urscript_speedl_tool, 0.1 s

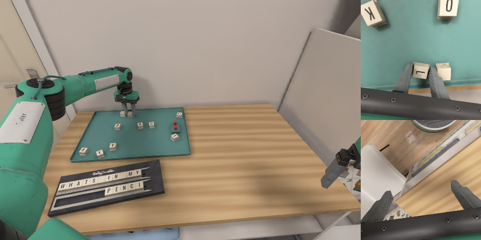R 360 326 185, 0 100 0, -91 0 42, 110. L -264 532 752, 0 100 0, -98 0 19, 32. Base. Head 25 38. Camera 556, 0 61 79, 100 0 0

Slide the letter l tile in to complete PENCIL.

speedl(in_tool([0.000, 0.000, 0.000, 0.00, 0.00, 0.00]), a=5) # right
rq_move(0) # right
speedl(in_tool([0.004, -0.010, -0.003, 0.00, 0.00, 0.00]), a=5) # left
rq_move(181) # left
set_base([0.000, 0.000, 0.00])
set_head([0.00, 0.00])
